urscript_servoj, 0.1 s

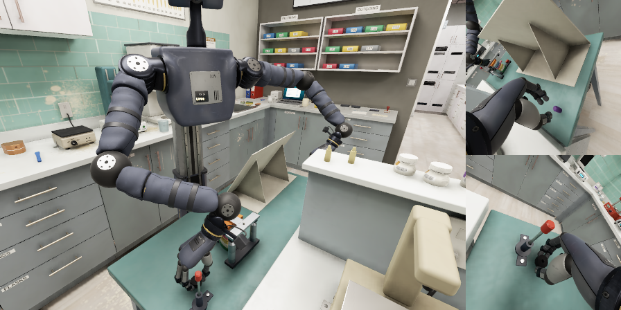R joints 44 28 -77 82 32 -106 147, 478 -233 24, 0 1 -100, -5 -100 -1, 21, tips 15 29 124, 24 65 125, 7 65 125, -10 40 58, -21 40 53. L joints 40 84 -81 81 128 -70 -132, 291 495 86, 0 0 -100, 33 95 0, 23, tips 15 -28 124, 24 -66 126, 6 -66 125, -10 -40 66, -21 -39 59. Torso joints 904. Base. Camera 867 -377 566, -77 51 -39, 55 84 1
servoj([0.7723, 0.4853, -1.3424, 1.4260, 0.5586, -1.8539, 2.5680]) # right
rq_move(199) # right
set_thumb([0.015, 0.029, 0.124]) # right
set_index([0.024, 0.065, 0.125]) # right
set_middle([0.007, 0.065, 0.125]) # right
set_ring([-0.010, 0.040, 0.058]) # right
set_little([-0.021, 0.040, 0.053]) # right
servoj([0.6895, 1.4632, -1.4061, 1.4081, 2.2284, -1.2199, -2.3085]) # left
rq_move(193) # left
set_thumb([0.015, -0.028, 0.124]) # left
set_index([0.024, -0.066, 0.126]) # left
set_middle([0.006, -0.066, 0.125]) # left
set_ring([-0.010, -0.040, 0.066]) # left
set_little([-0.021, -0.039, 0.059]) # left
set_torso([0.904])
set_base([0.000, 0.000, 0.0000])

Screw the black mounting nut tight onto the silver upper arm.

servoj([0.8056, 0.5526, -1.3936, 1.5958, 0.5335, -1.8670, 2.4798]) # right
rq_move(239) # right
set_thumb([0.017, 0.049, 0.117]) # right
set_index([0.022, 0.054, 0.122]) # right
set_middle([0.006, 0.056, 0.121]) # right
set_ring([-0.010, 0.041, 0.057]) # right
set_little([-0.021, 0.040, 0.052]) # right
servoj([0.6891, 1.4650, -1.4064, 1.4109, 2.2286, -1.2183, -2.3082]) # left
set_ring([-0.010, -0.041, 0.066]) # left
